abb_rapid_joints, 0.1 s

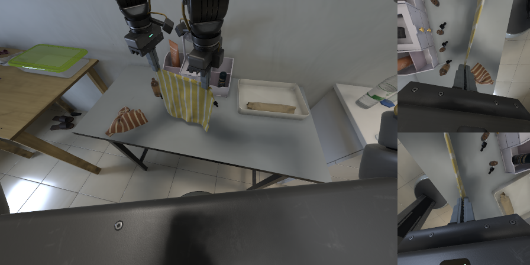R joints 131 6 -112 102 -68 33 127, 483 -61 276, 7 -5 -100, 84 -53 8, 4. L joints 127 7 -122 79 -67 38 38, 594 110 276, 6 -5 -100, -84 54 -7, 2. Torso joints 628. Base. Head -5 58. Camera 119 -6 559, 53 -5 -85, -9 -100 0
T_ROB_R: MoveAbsJ [131.5,5.9,-111.6,101.8,-68.2,33.4,126.7], vmax, fine, tool0;
T_ROB_R: g_MoveTo 3.6;
T_ROB_L: MoveAbsJ [126.8,7.4,-122.0,78.9,-67.0,38.5,38.0], vmax, fine, tool0;
T_ROB_L: g_MoveTo 2.4;
Set_torso [628.0];
Set_base [0.0,0.0,0.0];
Set_head [-5.1,57.9];

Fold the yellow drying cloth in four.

T_ROB_R: MoveAbsJ [131.0,5.5,-113.1,99.7,-68.5,32.6,124.3], vmax, fine, tool0;
T_ROB_R: g_MoveTo 0.0;
T_ROB_L: MoveAbsJ [125.9,6.3,-122.7,76.2,-66.2,37.6,37.0], vmax, fine, tool0;
T_ROB_L: g_MoveTo 0.0;
Set_base [-0.1,0.0,0.0];
Set_head [-5.2,57.9];
